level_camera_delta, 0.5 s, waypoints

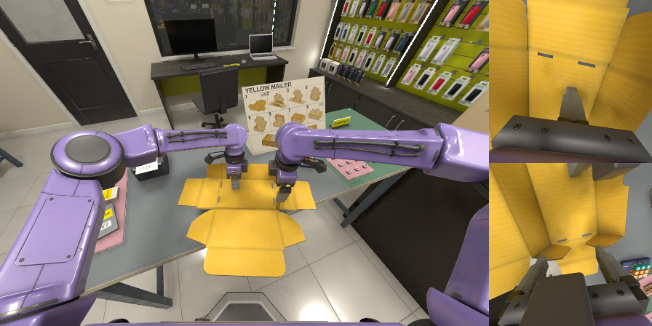R 116 441 328, 0 99 13, 4 -13 99, 94. L -35 518 381, 0 98 -19, 3 19 98, 0. Base. Head 0 46. Camera 533, 0 72 70, 100 0 0

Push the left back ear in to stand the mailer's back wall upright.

R502513541510500500501 L500509499498500500500 B500500500
